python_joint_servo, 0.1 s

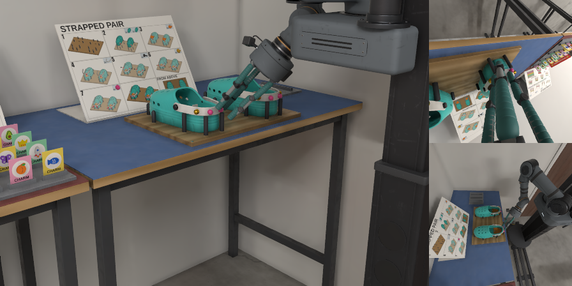R joints -55 109 66 139 -55 -53 149, 418 94 79, 49 45 -75, -74 66 -9, 32. Torso joints 865. Base. Camera -588 1031 449, 71 -63 -32, -66 -75 0
arm.servo_j([-0.967, 1.904, 1.159, 2.425, -0.964, -0.917, 2.609])
arm.gripper.move(0.032)
torso.move(0.865)
base.move(0.000, 0.000, 0.000)

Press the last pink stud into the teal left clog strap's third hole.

pass
